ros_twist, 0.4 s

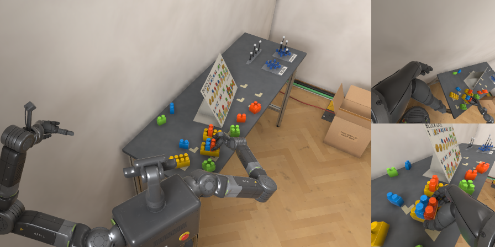R 361 -575 78, 41 44 -80, 73 -69 0, 65, tips 15 8 124, 21 87 125, 4 87 126, -12 82 122, -28 86 110. L 372 160 637, 0 -81 -58, -93 -21 30, 96, tips 15 12 123, 21 -106 124, 4 -106 125, -13 -107 122, -28 -104 102. Base. Camera -576 259 1540, 57 -39 -72, -56 -83 0

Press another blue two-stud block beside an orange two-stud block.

right_twist: {linear: {x: 0.002, y: -0.001, z: 0.015}, angular: {x: 0.00, y: 0.00, z: 0.00}}
right_gripper: {position: 0.080}
right_thumb: {thumb_x: 0.000, thumb_y: -0.007, thumb_z: 0.000}
right_index: {index_x: 0.000, index_y: 0.005, index_z: 0.000}
right_middle: {middle_x: 0.000, middle_y: 0.005, middle_z: 0.000}
right_ring: {ring_x: -0.002, ring_y: 0.008, ring_z: 0.002}
right_little: {little_x: -0.001, little_y: 0.013, little_z: -0.005}
left_twist: {linear: {x: 0.000, y: 0.000, z: 0.000}, angular: {x: 0.00, y: 0.00, z: 0.00}}
left_gripper: {position: 0.096}
left_thumb: {thumb_x: 0.000, thumb_y: 0.000, thumb_z: 0.000}
left_index: {index_x: 0.000, index_y: 0.000, index_z: 0.000}
left_middle: {middle_x: 0.000, middle_y: 0.000, middle_z: 0.000}
left_ring: {ring_x: 0.000, ring_y: 0.000, ring_z: 0.000}
left_little: {little_x: 0.000, little_y: 0.000, little_z: 0.000}
cmd_vel: {linear: {x: 0.000, y: 0.000}, angular: {z: 0.000}}
